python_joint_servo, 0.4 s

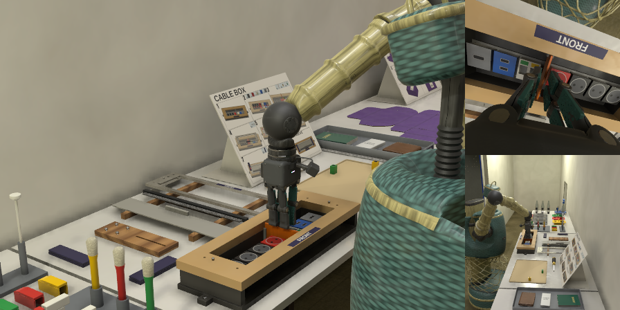R joints 146 22 56 129 132 58 62, 470 16 87, -1 0 -100, -28 96 0, 16. Torso joints 366. Base. Camera -621 964 698, 77 -57 -30, -60 -80 -2
arm.servo_j([2.550, 0.390, 0.975, 2.259, 2.299, 1.016, 1.084])
arm.gripper.move(0.016)
torso.move(0.366)
base.move(0.000, 0.000, 0.000)

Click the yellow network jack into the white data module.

arm.servo_j([2.548, 0.550, 0.965, 2.247, 2.261, 1.144, 0.832])
arm.gripper.move(0.019)
